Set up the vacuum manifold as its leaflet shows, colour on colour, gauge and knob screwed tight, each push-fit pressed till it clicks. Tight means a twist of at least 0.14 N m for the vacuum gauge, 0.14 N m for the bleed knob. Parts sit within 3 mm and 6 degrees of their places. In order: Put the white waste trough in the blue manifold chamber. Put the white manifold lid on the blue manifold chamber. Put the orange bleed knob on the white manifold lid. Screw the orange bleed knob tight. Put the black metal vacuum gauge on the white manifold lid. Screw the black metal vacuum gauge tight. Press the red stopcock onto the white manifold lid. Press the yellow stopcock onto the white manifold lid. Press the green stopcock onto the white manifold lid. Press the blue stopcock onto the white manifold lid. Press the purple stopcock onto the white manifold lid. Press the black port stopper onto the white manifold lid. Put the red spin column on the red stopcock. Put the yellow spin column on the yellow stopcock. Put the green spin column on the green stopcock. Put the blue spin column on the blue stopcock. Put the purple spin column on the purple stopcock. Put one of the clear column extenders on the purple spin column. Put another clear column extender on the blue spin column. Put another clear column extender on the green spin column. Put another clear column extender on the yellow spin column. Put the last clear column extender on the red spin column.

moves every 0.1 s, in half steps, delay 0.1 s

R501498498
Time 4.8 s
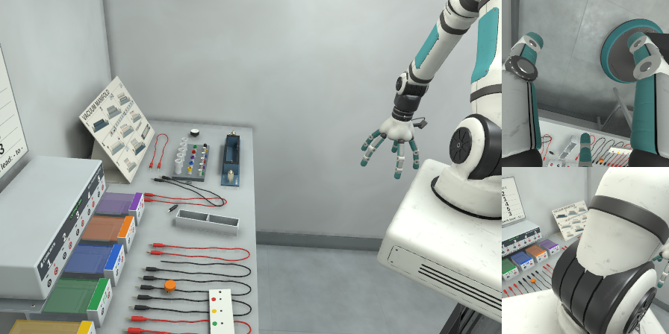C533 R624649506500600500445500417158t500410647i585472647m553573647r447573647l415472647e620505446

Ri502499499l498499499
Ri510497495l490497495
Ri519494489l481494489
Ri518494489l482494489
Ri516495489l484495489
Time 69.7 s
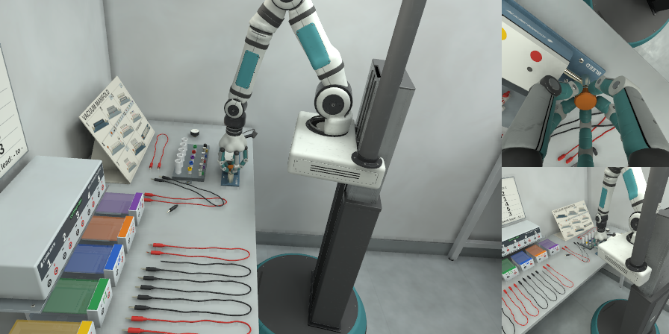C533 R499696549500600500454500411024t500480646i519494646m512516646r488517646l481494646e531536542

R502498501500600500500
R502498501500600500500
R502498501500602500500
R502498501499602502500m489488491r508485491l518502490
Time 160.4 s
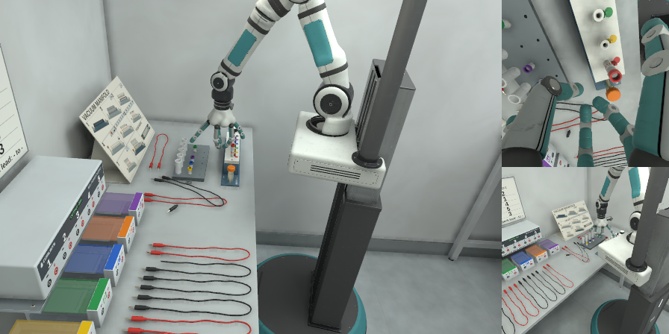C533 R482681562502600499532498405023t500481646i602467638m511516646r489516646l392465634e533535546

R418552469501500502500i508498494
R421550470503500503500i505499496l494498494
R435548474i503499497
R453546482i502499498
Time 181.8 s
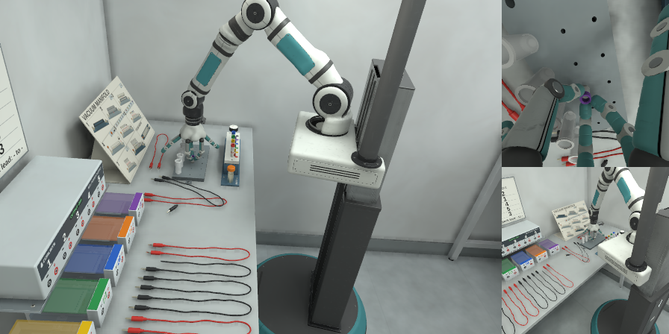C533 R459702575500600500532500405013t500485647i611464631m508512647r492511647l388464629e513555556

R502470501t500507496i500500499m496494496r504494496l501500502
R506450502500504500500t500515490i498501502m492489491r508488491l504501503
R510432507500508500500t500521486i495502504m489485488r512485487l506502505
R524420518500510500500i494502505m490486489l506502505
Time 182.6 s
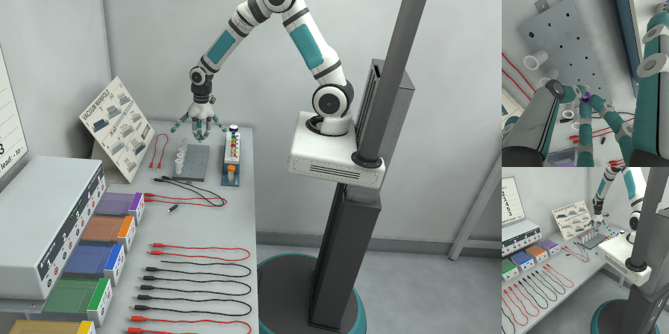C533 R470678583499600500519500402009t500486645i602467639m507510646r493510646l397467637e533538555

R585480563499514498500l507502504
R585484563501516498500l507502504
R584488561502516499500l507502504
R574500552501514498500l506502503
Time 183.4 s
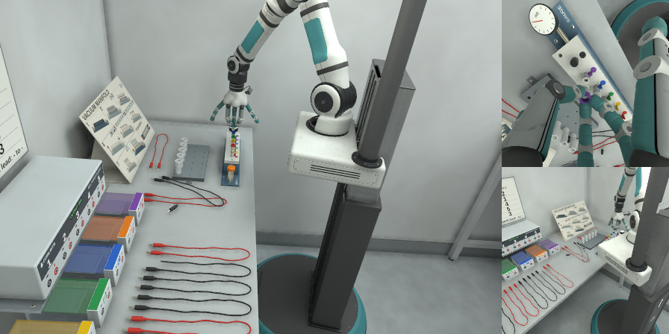C533 R499677604499600499501499400009t500486645i600468640m507510646r493509646l410471645e545534563

hold
hold
hold
hold
R501498498t500523484m488484486r512483486
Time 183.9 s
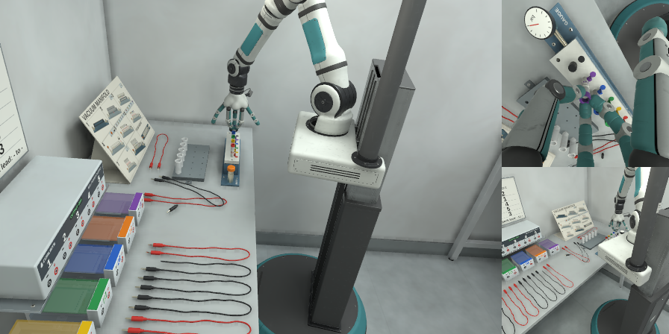C533 R499678604500600500501500400009t500486645i600468640m507510646r493509646l411471645e544535563

R499500496498500499500t500531476m483477479r516477479l499499499
Rt500532474m483476478r517476478
R502502499m483476478r517476477l500499500
R502508501l501500500
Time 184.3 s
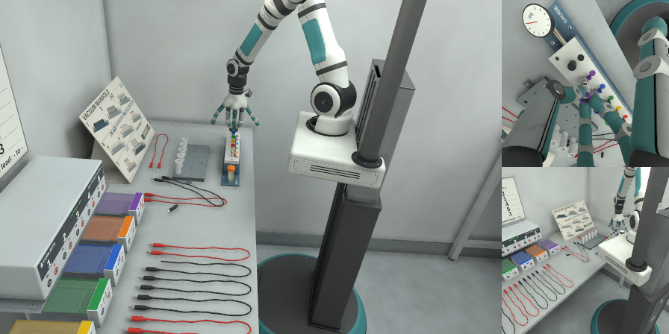C533 R498679604501600499501499400008t500487645i600468640m507510645r493509646l410471645e544535563

R502514501
R502516501
R502518501
R502522499
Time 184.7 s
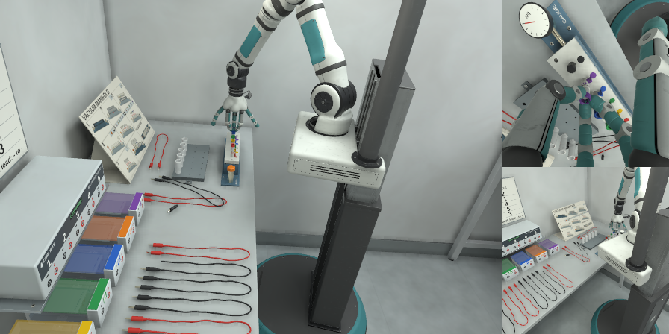C533 R498681604501600499501499400008t500488645i600468640m507510645r493509646l411471645e543536565

R502524499
R502522499
hold
hold
R502508499t500517489m490487490r510486490
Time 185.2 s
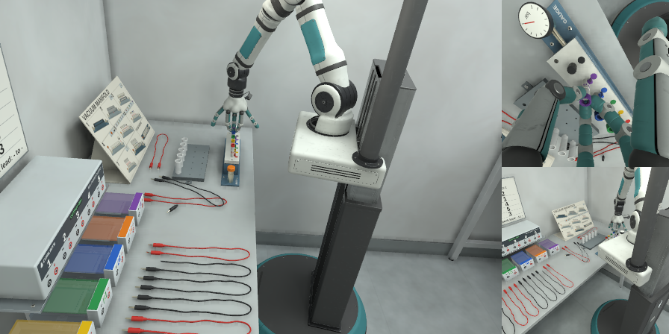C533 R498682604500600499501499400008t500488645i600468640m507510645r493509645l411471645e542537565

R502498499t500499500m500499500r500499500
R502498499m501500500r500500499
Rr500500499
R502498499t500501499m500500499r500500499
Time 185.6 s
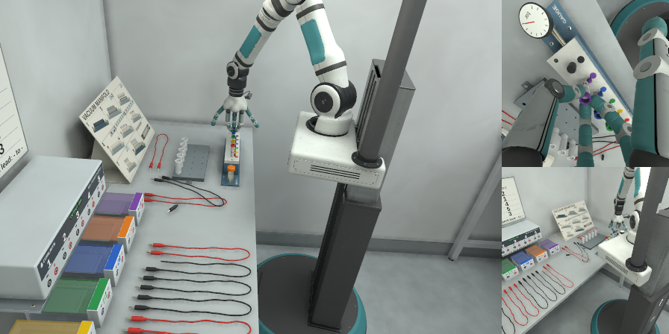C533 R499681604501600499501499400012t500485645i600468640m508511646r492511646l411471645e543536564

R502496501t500500499i501500499m500501500r499501500l498500499
R502486501t500496500m503505500r497505500l497499499
R498476499500502500500t500489500i507498494m507510500r493510500l489496494
R483468495500514500500t500489501i509497492m506508500r494508501l487496492
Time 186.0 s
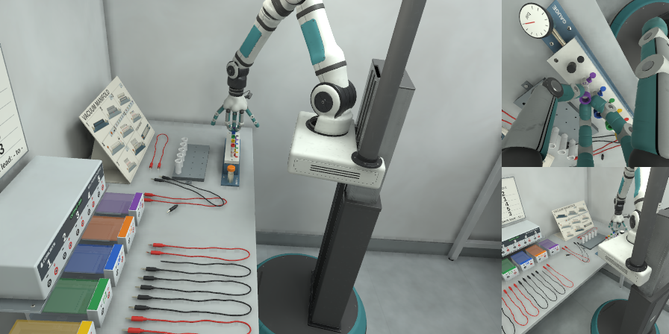C533 R498679604501600499501499400017t500483645i600468639m510513646r490513645l409470644e544535563

R462470493500530500500t500494501i510496492m504505501l487496492
R440484492500550500500t500499501i507497494l489497492
R424500489500564500500i504498496l492498494
R420510488500568500500i501500499l493498495
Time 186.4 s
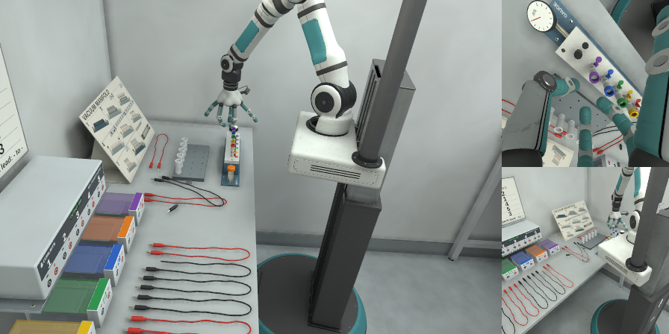C533 R488675602501600499472499404034t500475646i611464631m515520646r485520646l394466635e540536562

R418514488502570501500i503499497l494498496
R420516488501572502500
R420516488499572502500
R420516488500570500500l499500499
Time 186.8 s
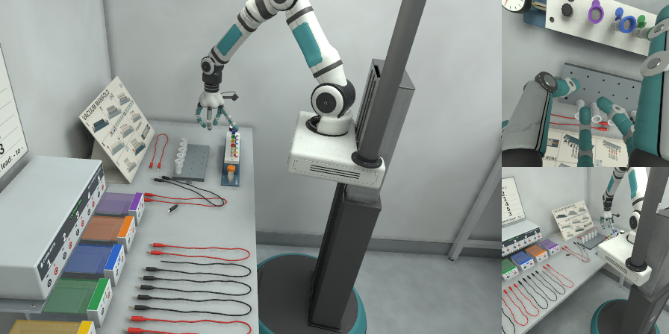C533 R470678600500600499427500432034t500475646i611464631m515520647r485520646l388464630e529543563

R420522488502570501500l498499498
R426532490501570502500
R436542491499568502500
R458550494499552502500l499500499
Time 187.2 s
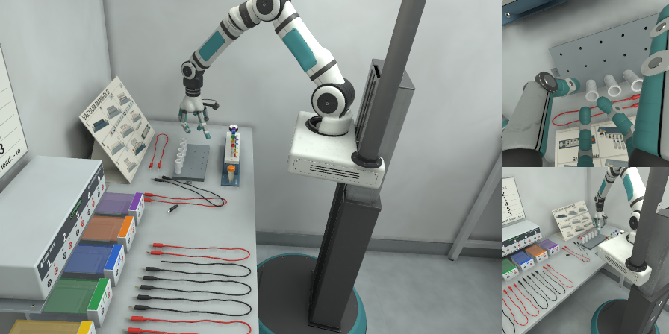C533 R452684597500600500402500478034t500475646i611464631m515520647r485520646l387463629e517554564

R480554496500532500500
R494542498500514500500
R500528500
R502514501501500502500
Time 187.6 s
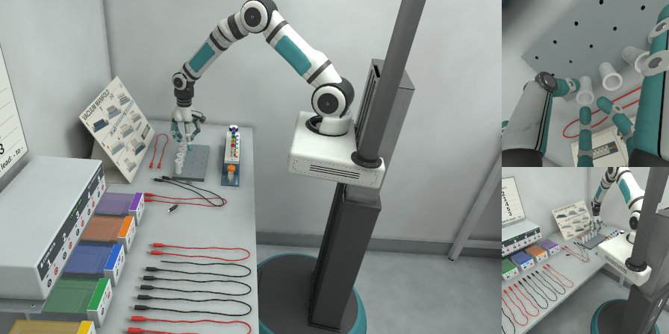C533 R448695597501600500400501499034t500475646i611464631m515520647r485520646l387463629e512561565

hold
hold
R502500501t500501500i502500498m499499500r501499500
R502504501t500505500m497496500r503496500
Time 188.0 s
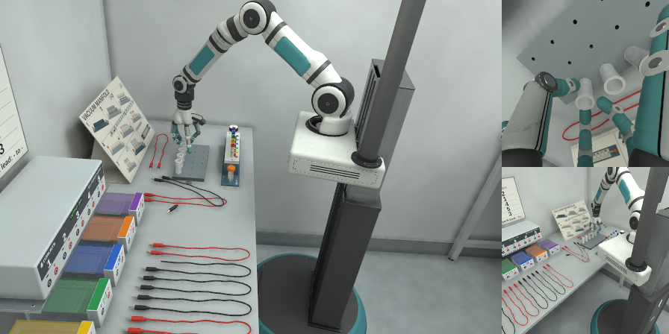C533 R448696597500600500400500499034t500475646i611464631m515520647r485520646l387463629e512561565

Rt500508500m495493500r505494500
Rt500510500m494492500r506492500
Rt500505498i502499498m496495498r503496498l502500501
R504494501t500499500i503499497m499499500r500499500l501500500
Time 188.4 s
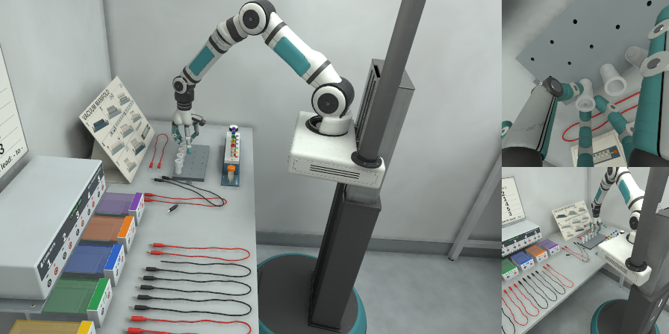C533 R448697597500600500400500499019t500483647i610465632m511514647r490515647l387463629e512561565

R504486501t500509495i501499499m494493495r505493496l502501502
R504474499t500519489i499500501m490486490r510487491l503501503
R518460501t500525484i495501504m487482486r514482486l505502505
R538450505i493502506l506502505
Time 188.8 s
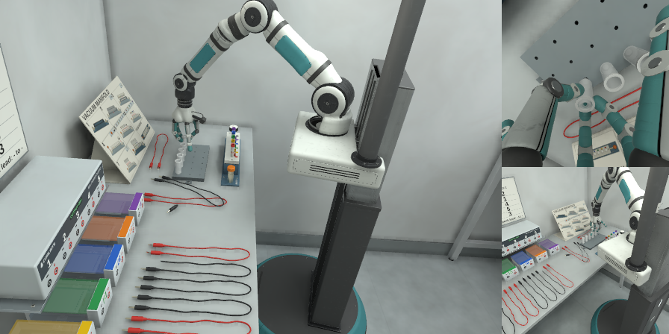C533 R449692597500600500400500499016t500484646i609465633m509513646r490513646l391465632e515557564

R560446508i493502506l506502505
R578446511t500522485i494502505l506502505
R586446513l506502504
R588448512l506502504
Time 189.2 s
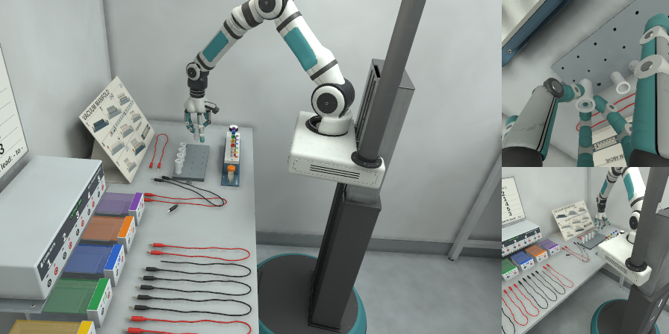C533 R465680599499600500400499499016t500485645i601467639m509513646r491513646l398467638e527545563

R590450513l506502504
R590450513l507502504
R588450512
R586452511
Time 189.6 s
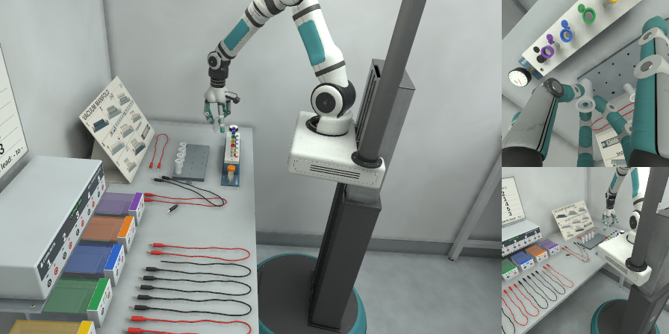C533 R484669602499600500400499499016t500485645i600467640m509513646r491513646l406469643e542534559

R578462511l504501502
R564474509
R542492506
R522506503l502501501
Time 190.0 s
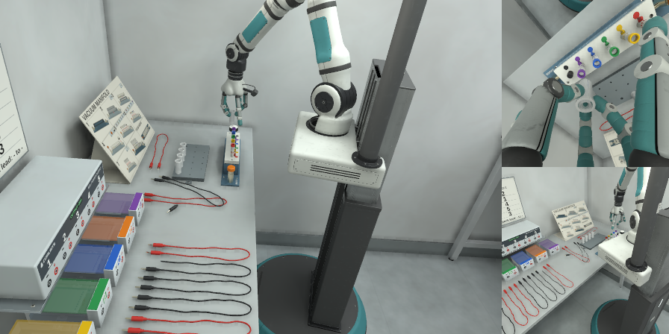C533 R498664604499600500400499499016t500485645i600467640m509513646r491513646l409470644e552529556

R508508500
hold
R502498501
R502498501
Rt500525482m485479484r515479484
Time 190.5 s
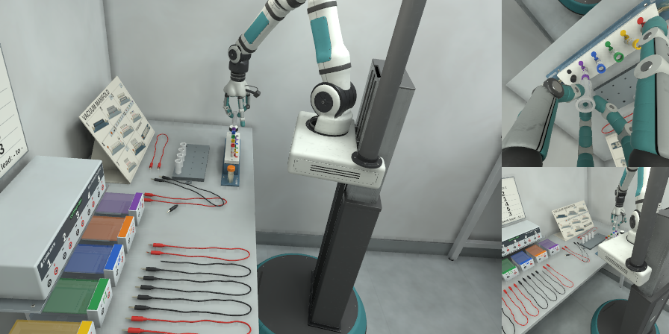C533 R499665604500600500400500499016t500485645i600467640m509513646r491513646l410471645e552530556

R500502500t500530477m483475479r517476479
R502506501501500502500t500531476m482475478r518475478l501500500
R502512499
R502518499
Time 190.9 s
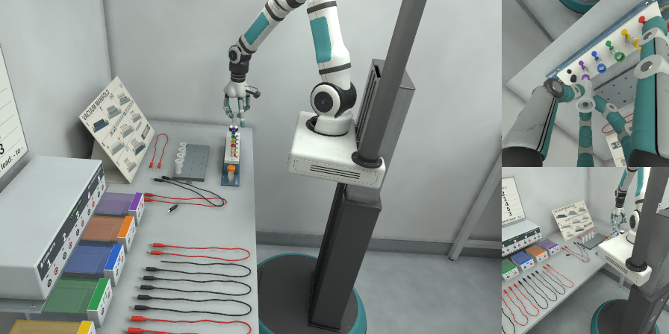C533 R499666604499600501400499499015t500485645i600467640m509513646r491513646l411471645e551530557

R502520501
R502518501
R502522499
R502526499t500531475m482475478
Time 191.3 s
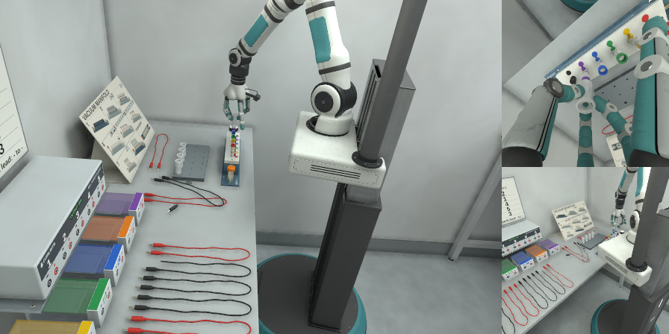C533 R499669604498600501400498499015t500485645i600467640m509513646r491513645l411471645e550531558

R502526499
hold
hold
R503510497t500517490m490486491r510486491
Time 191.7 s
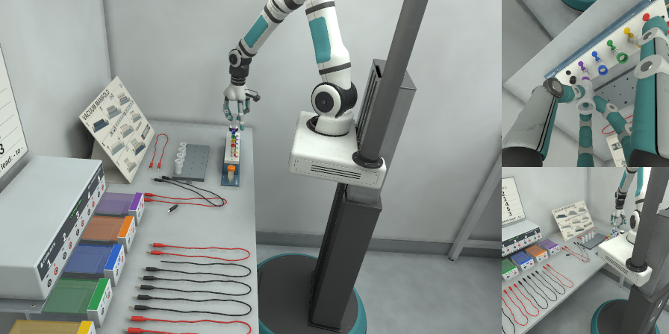C533 R498669604498600501400498499015t500486644i600467640m509513645r491514645l411471645e550531558

R505498497t500500501m500499500r500499500
R502498501t500499500m500501500r500501500
R502498501
Rt500500498m500500499r500500499
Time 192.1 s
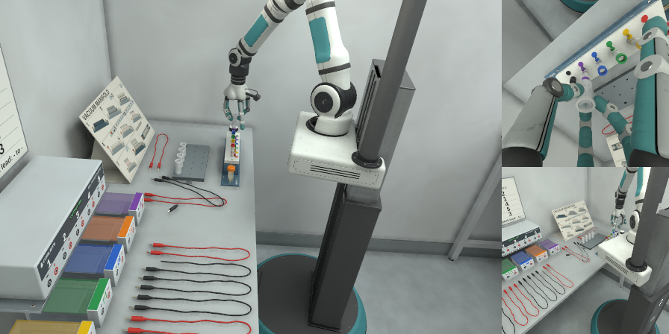C533 R499668604499600501400499499020t500483645i600467640m510515646r490515646l411471645e551531557

R502494501t500500499m500500499r500500499
R502484501t500496499i501500499m503504499r497504499l498500499
R500470500t500493501i506498495m504506500r496505500l488496494
R497452497t500492501i507498494m504505501r496505501l487496492
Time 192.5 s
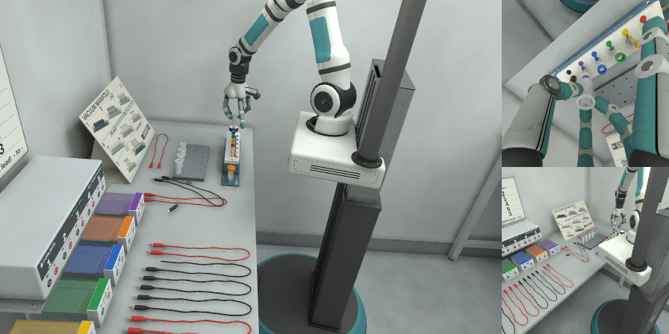C533 R499665604499600501400499499027t500479645i601467639m512518645r488518645l408470644e552529556

R485444493t500495501i509497492l487496492
R455470482498500499500t500499501i508498493r499501501l488496491
R425504473i506498495l490497492
R413536470l492497493
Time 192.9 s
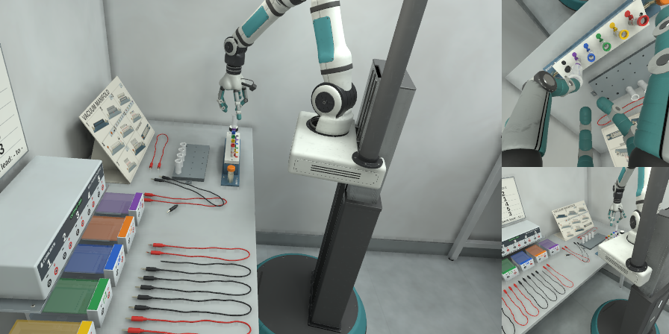C533 R489659601499600500400499499034t500475646i611464631m515520646r485521647l392465633e550529554

R417552471
R419560469500500500500
R419560469
R419560469
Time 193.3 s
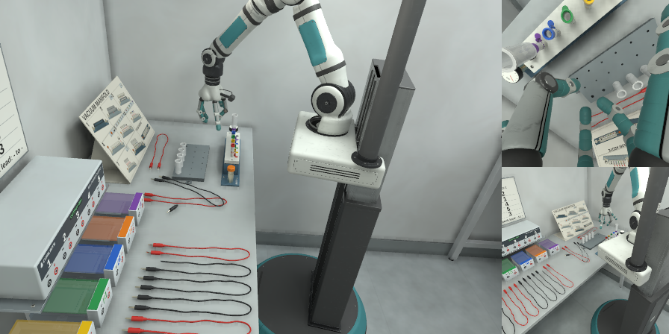C533 R470671594500600500400500499034t500475646i612463629m515520646r485521647l388463629e534538558

R421558472
R423560472
R428562474
R446560479
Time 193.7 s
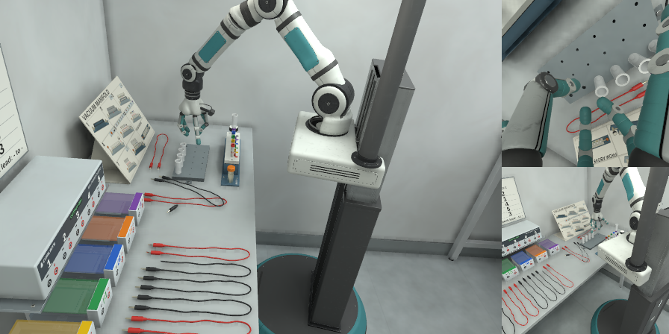C533 R453685588500600500400500499034t500475646i612463629m515520646r485521647l388463629e519550559

R464556487
R485544495
R496532499
R502514501
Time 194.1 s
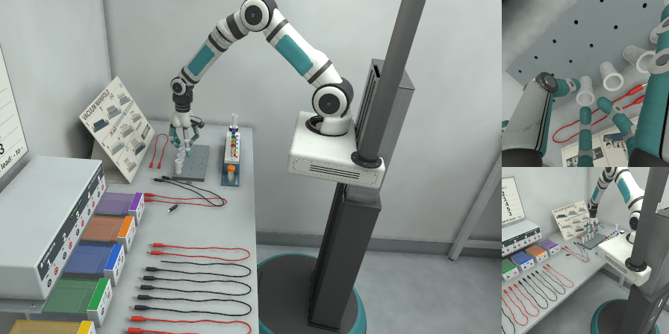C533 R448696586500600500400500499034t500475646i612463629m515520646r485521647l388463629e512558560

hold
R502498501
hold
Rt500501500m499499500r501498500
R502502501t500505500m497496500r503496500
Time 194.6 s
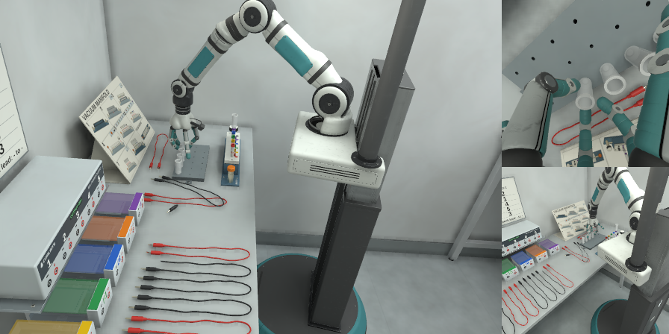C533 R448696586500600500400500499034t500475646i612463629m515520646r485520647l388463629e512558560

R502504501t500508500m495493500r505493500
Rt500510500m494491500r503496500
Rt500505500m497496500r503495500
Rt500501500
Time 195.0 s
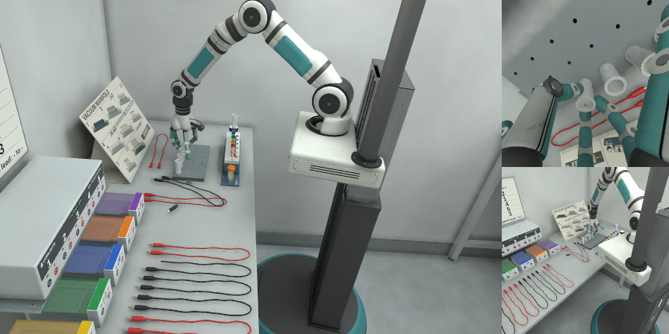C533 R447697586500600500400500499020t500483647i612463629m510515648r489515647l388463629e511559560

R504496499t500509494i498501502m495493494r506492495l502501502
R502486501t500518488i494502505m490486490r510487490l505502504
R504474501l506502505
R520460504t500516490i494502505m491488492l506502505
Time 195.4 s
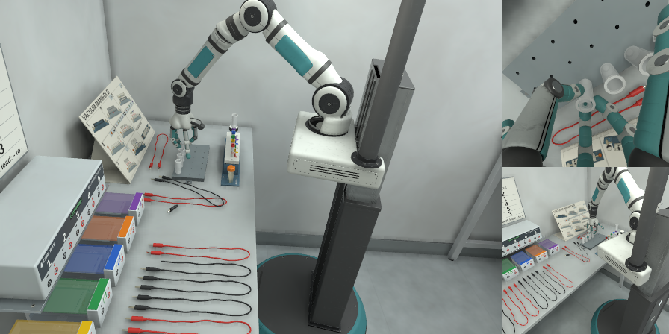C533 R448694586500600500400500499016t500485646i608465633m510513646r490514646l392465633e513557559

R538452507i494502505l506502505
R560446510i494502505l506502505
R578446513i494502504l506502504
R587446516i494502504l506502504
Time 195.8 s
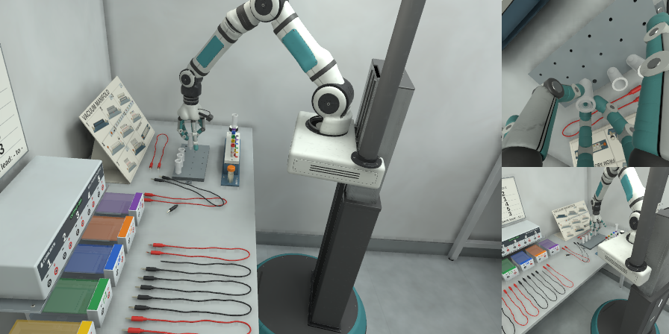C533 R460683588499600500400499499016t500485646i601467639m510514646r490514646l398467638e523546558

R591448517t500518489i494502504m490486490r510486490l506502504
R591450517499500498500t500520487i493502504m489484489r511484489l507502504
R589450516t500522485m487482487r512483487l507502504
R589450516l506502503
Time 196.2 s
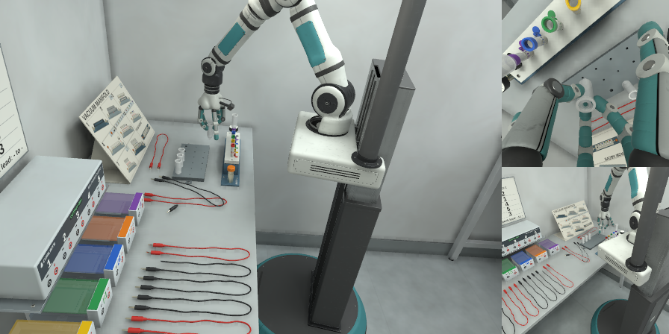C533 R479672592499600500400499499016t500485646i594469643m510513646r490513646l406469643e539535556

R587454516i497501501l505502502
R577462515i497501501
R564472511
R541492508i498501501
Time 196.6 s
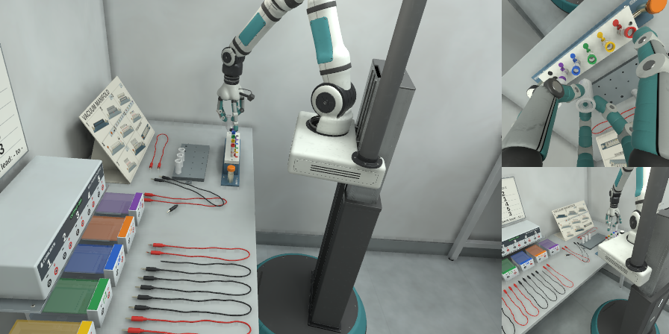C533 R496664595500600500400500499016t500485645i590471644m509513646r490513646l411471645e553528552

R522506504t500520487m489484489r511485489
R510508503t500515491i498501501m492488492r509488492l501500501
Rl500500501
hold
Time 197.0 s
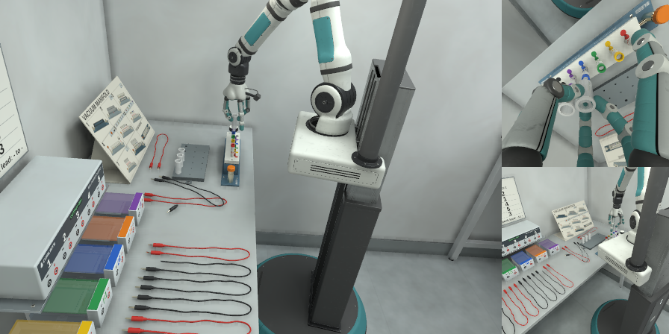C533 R499665595500600500400500499016t500485646i588471645m510513646r490513646l411471645e553528552

hold
R501502498501500502500t500521486i501500500m488483488r512484488
R501506498501500504500t500522485m488482487r512483487l500500499
R502512499
R502518501499500502500t500522485m487482487
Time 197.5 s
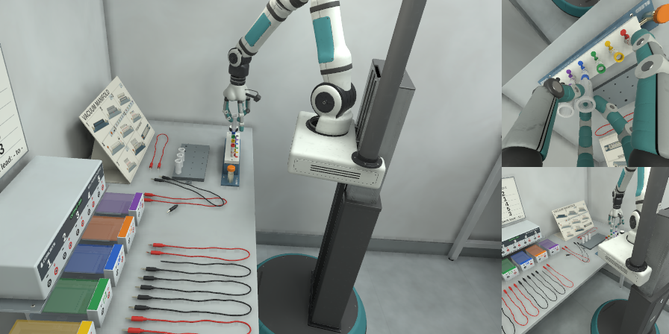C533 R499666595498600500400498499016t500485645i589471645m510513646r491513646l412471646e553528553

R502520501
R502518501
R502522499t500525482m485479483r514480484
R502526499500500500500t500528478m483477480r516477481
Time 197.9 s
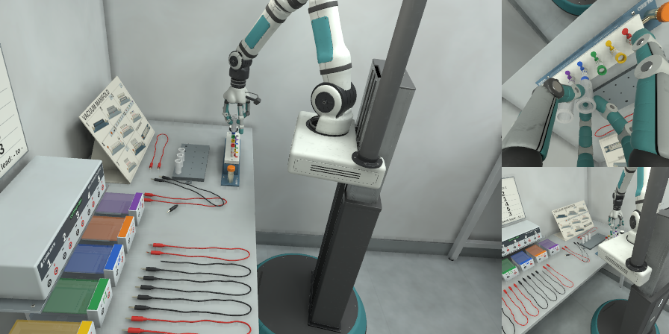C533 R499669595497600500400497499016t500485645i589471645m510513646r491513646l411471645e552529554

R502524499t500531475m482475478r518475478
hold
hold
R503510497t500517490m490486491r510486491
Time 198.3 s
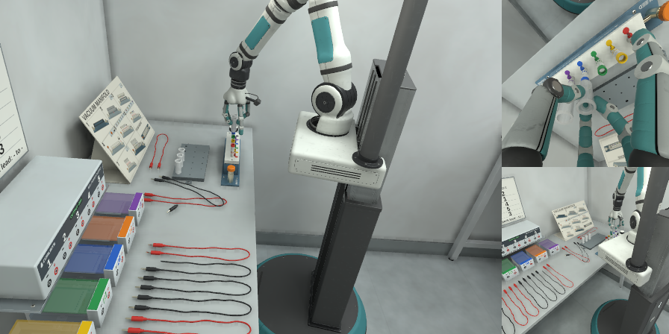C533 R498669595497600501400497499015t500486644i589471645m509513645r491513645l411471645e551529554

R503498497t500499500m500499500r500499500
R502498499m500501500r499500500
R502498501t500500499
Rt500501499m500501499r500501499
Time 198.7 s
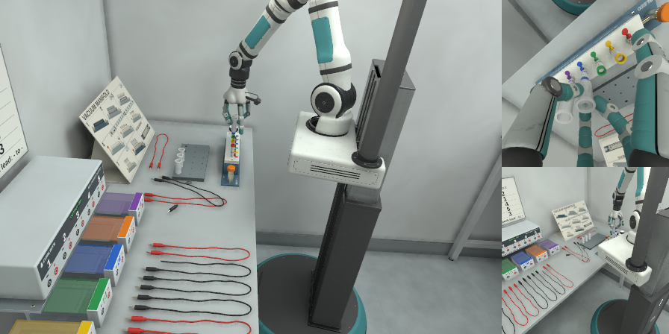C533 R499668595498600500400498499020t500483645i589471645m510515646r489515646l411471645e552529553

R502494501t500500499i502499499m501501499r500501499l498499499
R502484501t500496500i504499498m503504500r497505500l496499498
R500470500t500493501i513496492m504505501r496506501l486496493
R495452496t500493501i513496492r497504501l484495491
R486444492t500496501i513496492l487496492
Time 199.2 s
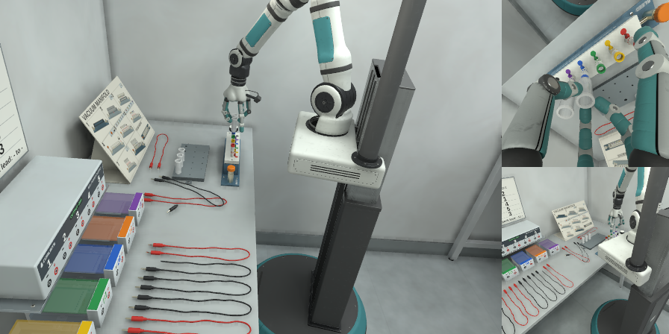C533 R498664595498600500400498499030t500478645i597469641m513519646r486519646l402469641e556527550

R455468482i511496492l490496492
R425504471499500498500i509497493l493497493
R414536466l494498495
R416554466i503499497
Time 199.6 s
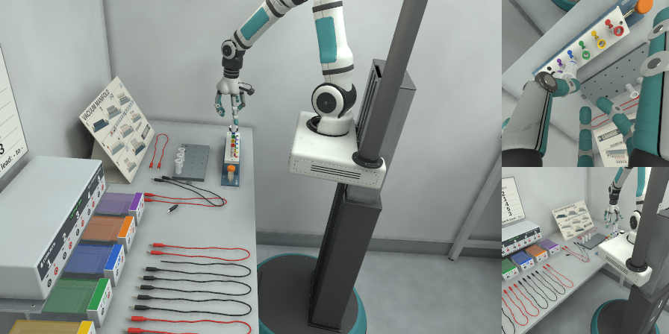C533 R487660590499600500400499499033t500475646i610465632m514520646r486520646l390464632e548529551

R418560467500500500500
R420560467i503499497
R420558467
R420558467
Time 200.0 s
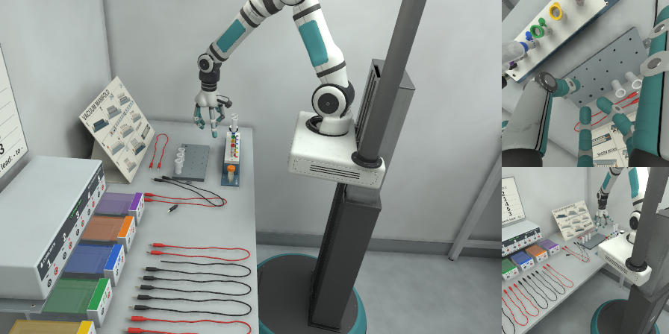C533 R468673583500600500400500499034t500475646i611464631m515520646r486520646l387463629e531539553

R422560468500500500500
R427562472
R444560479
R465556485
